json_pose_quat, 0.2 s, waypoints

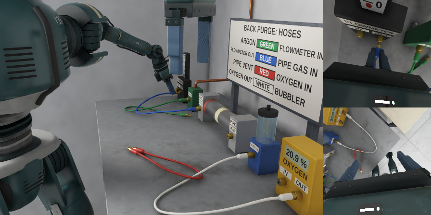R 482 -3 1202, 0 0 -100, 0 -100 0, 110. L 70 797 909, 32 27 -91, 65 -76 1, 13. Base. Camera 680 -494 1288, -44 85 -31, 89 46 0
{"right": {"position": [0.482, -0.003, 1.202], "rotation": [0.000, -1.000, 0.000, 0.000], "gripper": 0.110}, "left": {"position": [0.070, 0.797, 0.909], "rotation": [0.071, -0.916, -0.340, -0.200], "gripper": 0.013}, "base": [0.000, 0.000, 0.000]}

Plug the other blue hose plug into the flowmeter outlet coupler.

{"right": {"position": [0.483, -0.002, 1.202]}, "left": {"position": [0.081, 0.804, 0.909], "rotation": [0.074, -0.913, -0.347, -0.201], "gripper": 0.000}, "base": [0.000, 0.000, -0.001]}
